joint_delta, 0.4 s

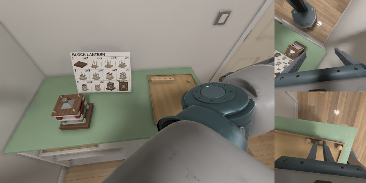R joints 62 120 -123 108 86 -31 -64, 54 -700 803, 0 0 -100, -76 65 0, 22. L joints 101 47 -70 102 -76 115 -121, 562 289 1241, 0 0 -100, 0 100 0, 128. Torso joints 765. Base. Head -46 50. Camera 106 -57 1485, 44 -46 -77, -72 -70 0

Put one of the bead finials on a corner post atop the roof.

R471537565541509461499478 L500501500500500500500500 B500500500 E500500
